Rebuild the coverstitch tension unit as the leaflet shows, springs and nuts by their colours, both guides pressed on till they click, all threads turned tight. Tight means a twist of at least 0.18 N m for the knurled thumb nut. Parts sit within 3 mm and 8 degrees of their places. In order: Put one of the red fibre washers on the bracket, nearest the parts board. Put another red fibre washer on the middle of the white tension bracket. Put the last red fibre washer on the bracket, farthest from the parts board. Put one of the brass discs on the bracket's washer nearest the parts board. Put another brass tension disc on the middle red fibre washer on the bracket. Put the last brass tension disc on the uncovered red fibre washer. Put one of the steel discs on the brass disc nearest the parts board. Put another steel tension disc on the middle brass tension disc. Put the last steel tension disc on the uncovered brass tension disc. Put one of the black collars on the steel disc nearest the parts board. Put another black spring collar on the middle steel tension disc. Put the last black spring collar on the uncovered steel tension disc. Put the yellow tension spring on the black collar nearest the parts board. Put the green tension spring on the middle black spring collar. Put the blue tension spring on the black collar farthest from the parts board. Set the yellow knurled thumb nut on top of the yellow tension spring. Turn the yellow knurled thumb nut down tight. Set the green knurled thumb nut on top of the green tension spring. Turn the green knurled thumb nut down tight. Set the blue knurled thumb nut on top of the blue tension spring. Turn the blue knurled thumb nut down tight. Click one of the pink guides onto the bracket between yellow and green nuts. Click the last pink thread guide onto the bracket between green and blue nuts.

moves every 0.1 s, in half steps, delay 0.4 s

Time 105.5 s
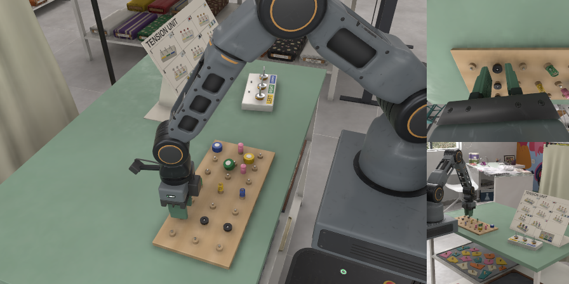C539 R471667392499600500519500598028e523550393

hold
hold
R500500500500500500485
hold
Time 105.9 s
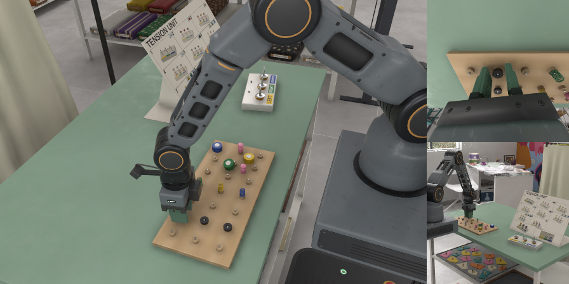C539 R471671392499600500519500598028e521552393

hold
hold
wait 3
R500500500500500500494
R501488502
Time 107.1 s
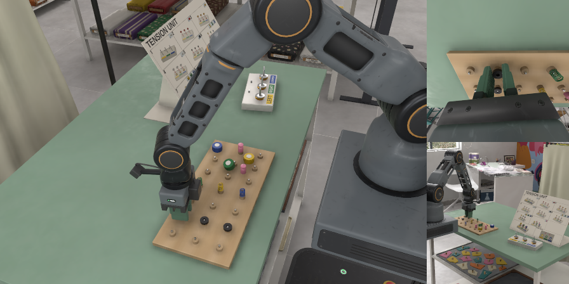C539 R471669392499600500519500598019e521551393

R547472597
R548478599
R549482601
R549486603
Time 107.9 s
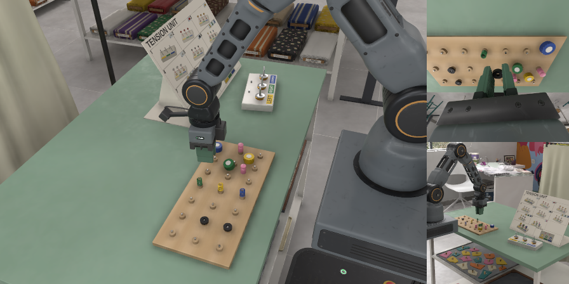C539 R487654426499600500519501598019e537538408

R548496604
R548498604
R548498604
R548498604
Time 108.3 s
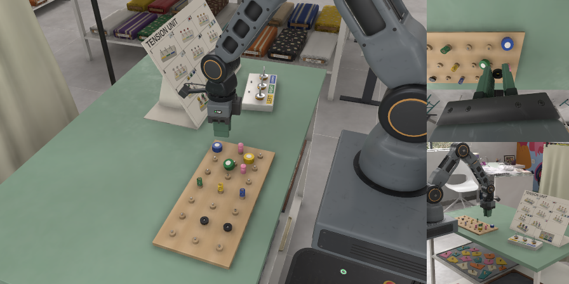C539 R497652447499600500519501598019e543536418

R549500603
R549502605
R549504605
R548506604
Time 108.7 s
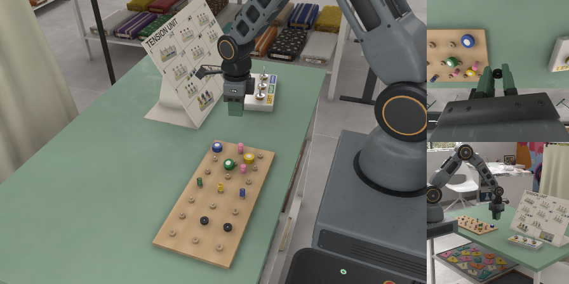C539 R507651469499600500519500598019e548538428

R547508602
R545510598
R538516580
R525522555
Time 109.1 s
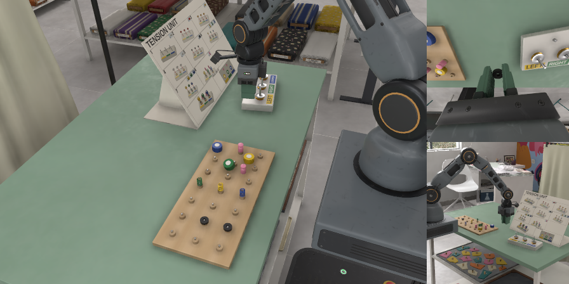C539 R517651490499600500519500598019e552543438

R512518528
R504510512
hold
hold
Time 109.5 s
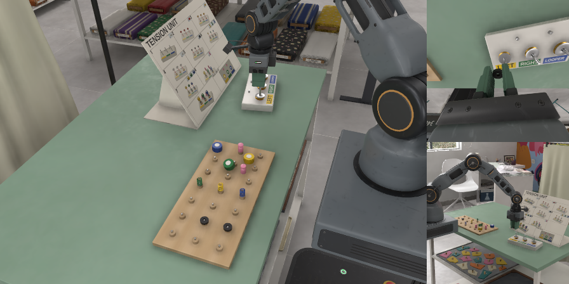C539 R526654509499600500519500598019e556550448

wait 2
R500504500
R500508500
R500510500
R500510500
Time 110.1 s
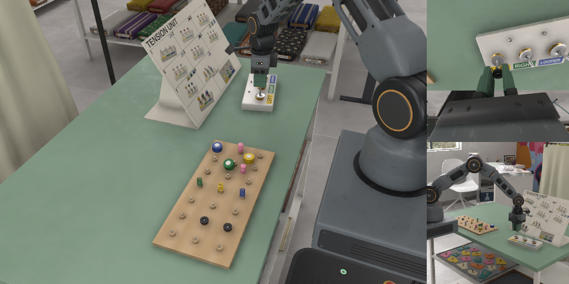C539 R527656511499600501519500598019e556553451

R500508500
R500506500
hold
hold
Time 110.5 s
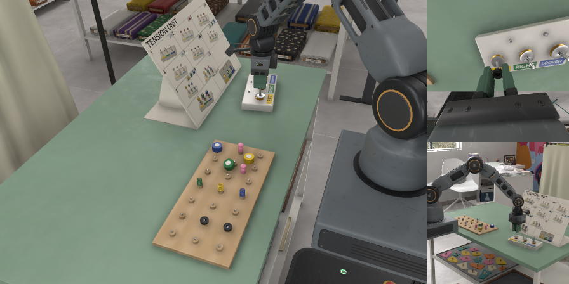C539 R527657511499600501519500598019e556554452

hold
R500510500
R500520500
R500530500
R500530500
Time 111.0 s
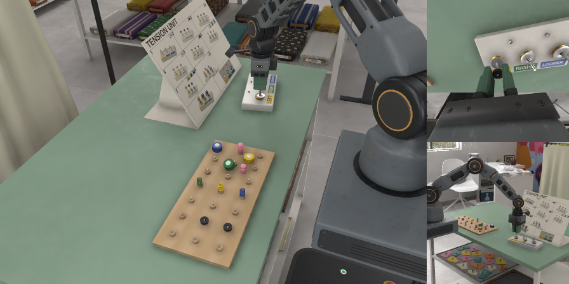C539 R527658511499600501519500598019e556555452

R500526500
R500518500500500500510
hold
hold
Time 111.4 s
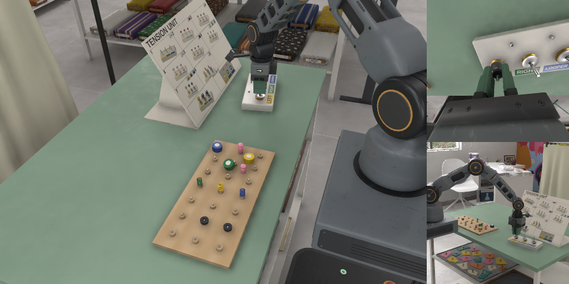C539 R527663511499600500519500598019e555557453

hold
hold
hold
R500494500
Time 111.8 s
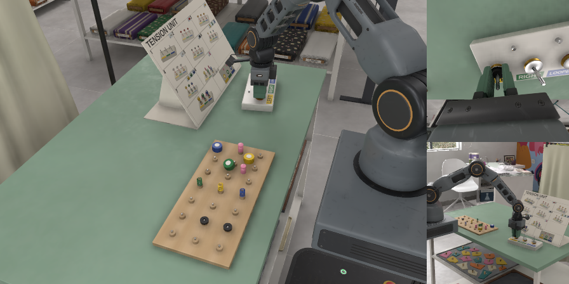C539 R527666511499600500519500598020e555559455

R500468500
R498440496
R493428477
R483434453
R474456426
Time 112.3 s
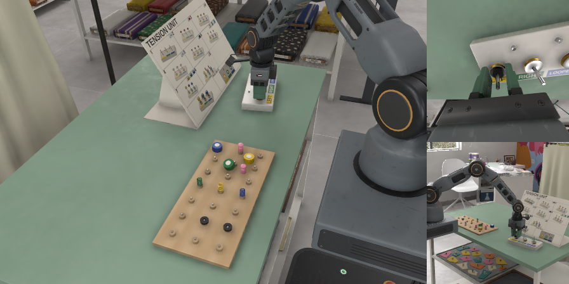C539 R527666511499600500519500598029e555559454

R467478407
R464492397
R463494395498500501500
R465496395
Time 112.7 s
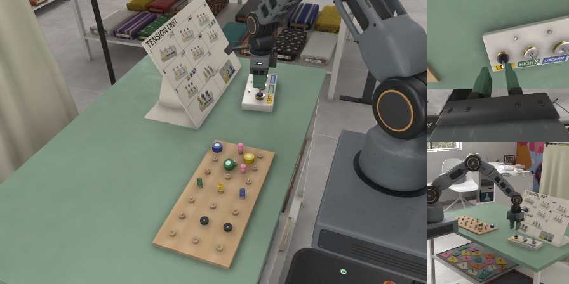C539 R525653506499600501519500598029e556549448

R465498395
R463500395
R463502395
R464502397
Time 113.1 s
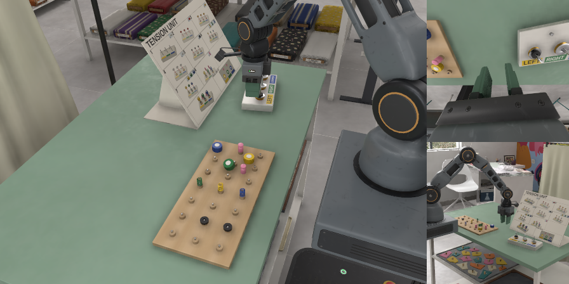C539 R518649486499600501519500598029e554540436

R464502397
R463504395
R463506395
R464506397
